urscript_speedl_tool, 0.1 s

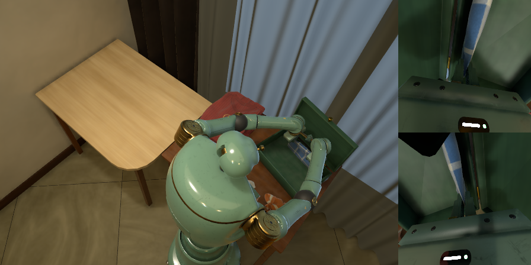R 636 1485 780, 24 96 16, 80 -28 53, 5. L 547 1503 918, 24 96 16, -80 28 -53, 7. Base. Camera 1615, 1 84 54, 100 -2 0

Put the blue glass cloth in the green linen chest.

speedl(in_tool([-0.002, -0.085, -0.024, 0.13, -0.01, -0.03]), a=5) # right
rq_move(255) # right
speedl(in_tool([0.006, 0.083, -0.008, -0.20, 0.01, 0.03]), a=5) # left
rq_move(245) # left
set_base([0.000, 0.000, 0.00])
